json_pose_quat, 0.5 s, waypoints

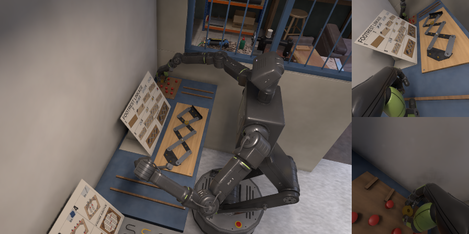R 633 -495 829, 0 0 -100, 100 -5 0, 19, tips 15 30 124, 24 64 126, 6 65 125, -10 40 62, -21 39 56. L 490 338 920, -1 0 -100, -38 93 0, 18, tips 17 -24 106, 17 -70 108, 6 -43 74, -10 -40 66, -21 -39 60. Base. Camera 270 936 1950, 12 -69 -71, -98 -21 4
{"right": {"position": [0.633, -0.495, 0.829], "rotation": [0.000, 0.723, 0.691, 0.000], "gripper": 0.019, "thumb": [0.015, 0.030, 0.124], "index": [0.024, 0.064, 0.126], "middle": [0.006, 0.065, 0.125], "ring": [-0.010, 0.040, 0.062], "little": [-0.021, 0.039, 0.056]}, "left": {"position": [0.490, 0.338, 0.920], "rotation": [0.002, 0.192, -0.981, -0.001], "gripper": 0.018, "thumb": [0.017, -0.024, 0.106], "index": [0.017, -0.070, 0.108], "middle": [0.006, -0.043, 0.074], "ring": [-0.010, -0.040, 0.066], "little": [-0.021, -0.039, 0.060]}, "base": [0.000, 0.000, 0.000]}

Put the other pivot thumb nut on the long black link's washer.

{"right": {"position": [0.604, -0.451, 0.893], "gripper": 0.004, "thumb": [0.017, 0.045, 0.119], "index": [0.022, 0.055, 0.123], "middle": [0.005, 0.056, 0.122], "ring": [-0.010, 0.040, 0.058], "little": [-0.021, 0.040, 0.053]}, "left": {"thumb": [0.016, -0.023, 0.106], "index": [0.017, -0.071, 0.108], "ring": [-0.010, -0.040, 0.065]}}
